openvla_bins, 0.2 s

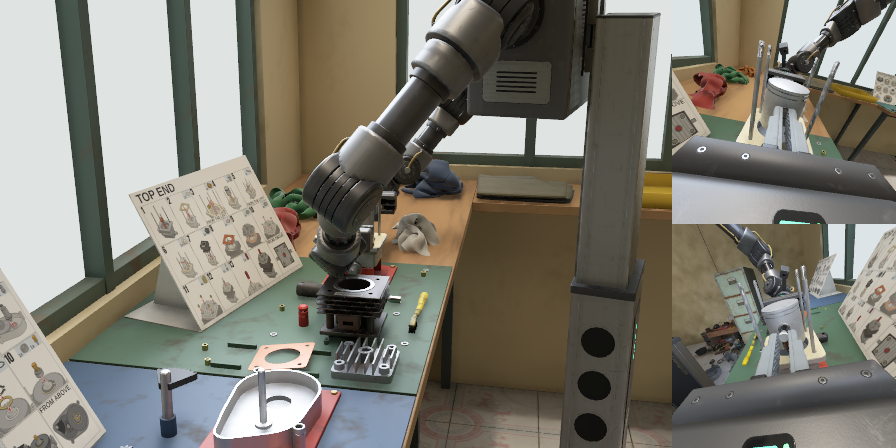R 69 -28 1829, -23 28 -93, -97 -5 22, 13. L 43 2 1726, 23 -27 93, 97 5 -23, 6. Base. Camera 1435, -1 -96 -28

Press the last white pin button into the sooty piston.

127 129 124 128 128 128 25 128 128 128 128 128 128 19 128 128 128
